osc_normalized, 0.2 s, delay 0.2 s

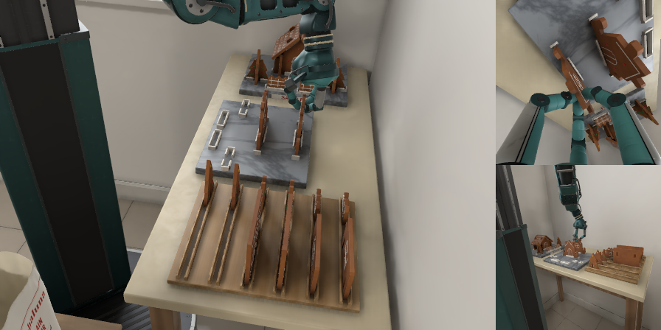R 149 519 122, -23 9 -97, -95 22 24, 5, tips 0 -9 149, 13 7 152, -7 4 150. Base. Camera 823 -107 658, -64 45 -62, 54 84 5

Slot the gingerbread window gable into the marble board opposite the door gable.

[0.005, -0.004, 0.019, 0.000, 0.000, 0.000, 0.46, 0.000, -0.012, -0.001, 0.003, 0.000, 0.001, -0.004, 0.003, 0.000, 0.000, 0.000, 0.000]
